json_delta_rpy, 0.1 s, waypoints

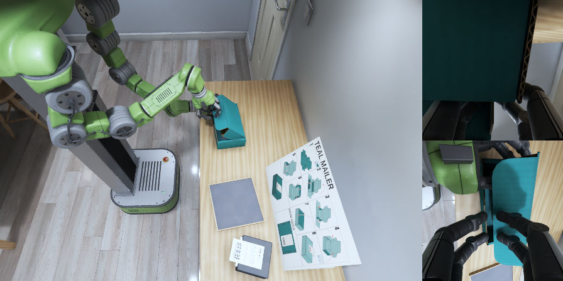R 490 -17 1003, 32 4 -95, 94 11 32, 12, tips 18 -14 147, 18 13 146, -18 14 146, -18 -14 146. L 559 89 942, 98 15 -9, -16 99 -4, 0, tips 18 6 146, 18 -7 146, -18 -8 146, -18 5 146. Base. Camera 475 -674 1867, 1 51 -86, 100 -2 -1

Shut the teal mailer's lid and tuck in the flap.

{"right": {"position": {"x": -0.7, "y": 0.4, "z": 18.4}, "rotation": {"roll": -0.6, "pitch": 6.5, "yaw": -0.1}, "grip": 0.10, "thumb": {"thumb_x": 0.0, "thumb_y": -0.8, "thumb_z": -0.1}, "index": {"index_x": 0.0, "index_y": 2.2, "index_z": 0.6}, "middle": {"middle_x": 0.0, "middle_y": 0.0, "middle_z": 0.2}}, "left": {"position": {"x": 0.7, "y": 0.3, "z": 0.7}, "rotation": {"roll": -0.2, "pitch": 0.5, "yaw": 0.3}, "thumb": {"thumb_x": 0.2, "thumb_y": -14.2, "thumb_z": -7.4}, "index": {"index_x": 0.0, "index_y": 20.1, "index_z": -10.6}, "middle": {"middle_x": 0.0, "middle_y": 23.7, "middle_z": -12.2}, "ring": {"ring_x": 0.0, "ring_y": -25.2, "ring_z": -14.4}}, "base": {"forward": -0.6, "left": 0.4, "turn_left": 0.0}}
